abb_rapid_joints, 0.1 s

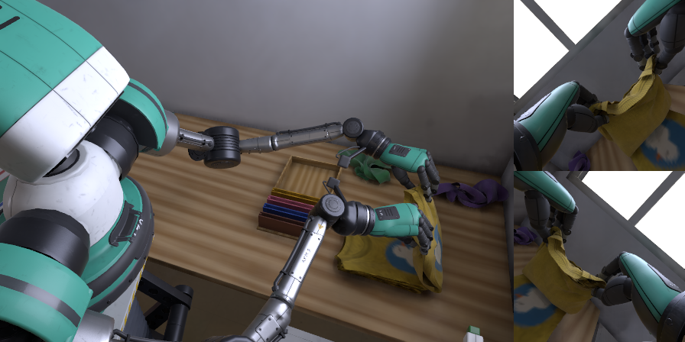R joints 59 -1 -70 73 -16 -66 70, 629 123 1031, 59 0 -81, 81 9 58, 1, tips 14 35 125, 21 51 126, 7 51 127, -12 47 122, -28 49 109. L joints 39 33 -15 74 81 -43 -50, 676 252 1032, 52 -28 -81, -64 51 -58, 1, tips 18 -37 126, 22 -55 127, 2 -51 126, -13 -47 122, -27 -49 109. Torso joints 334. Base. Camera 351 -428 1680, -7 76 -65, 100 6 -3
T_ROB_R: MoveAbsJ [59.3,-0.8,-69.5,73.2,-15.6,-66.0,70.2], vmax, fine, tool0;
T_ROB_R: g_MoveTo 0.7;
T_ROB_R: Set_thumb [14.1,35.1,125.0];
T_ROB_R: Set_index [20.8,50.8,125.6];
T_ROB_R: Set_middle [7.0,50.8,127.3];
T_ROB_R: Set_ring [-12.3,46.8,122.0];
T_ROB_R: Set_little [-28.0,49.0,109.3];
T_ROB_L: MoveAbsJ [38.6,33.0,-15.1,73.9,81.1,-43.3,-50.2], vmax, fine, tool0;
T_ROB_L: g_MoveTo 1.3;
T_ROB_L: Set_thumb [18.4,-36.6,125.6];
T_ROB_L: Set_index [21.8,-54.9,126.7];
T_ROB_L: Set_middle [1.7,-51.0,126.2];
T_ROB_L: Set_ring [-12.6,-46.6,122.0];
T_ROB_L: Set_little [-27.2,-49.2,109.3];
Set_torso [333.5];
Set_base [0.0,0.0,0.0];

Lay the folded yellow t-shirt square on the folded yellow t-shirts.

T_ROB_R: MoveAbsJ [58.1,-0.8,-70.2,74.4,-16.7,-67.1,70.9], vmax, fine, tool0;
T_ROB_R: g_MoveTo 0.0;
T_ROB_R: Set_thumb [19.5,72.7,106.5];
T_ROB_R: Set_index [18.8,30.8,115.9];
T_ROB_R: Set_middle [4.8,36.9,119.6];
T_ROB_R: Set_ring [-12.3,46.7,122.0];
T_ROB_R: Set_little [-27.9,49.3,109.3];
T_ROB_L: MoveAbsJ [36.0,34.1,-14.1,76.0,82.0,-43.0,-50.5], vmax, fine, tool0;
T_ROB_L: g_MoveTo 0.0;
T_ROB_L: Set_thumb [19.9,-76.4,105.0];
T_ROB_L: Set_index [19.5,-31.6,116.2];
T_ROB_L: Set_middle [4.7,-39.1,120.0];
T_ROB_L: Set_ring [-12.6,-47.0,122.0];
T_ROB_L: Set_little [-27.1,-49.4,109.3];
Set_base [0.0,0.1,0.0];
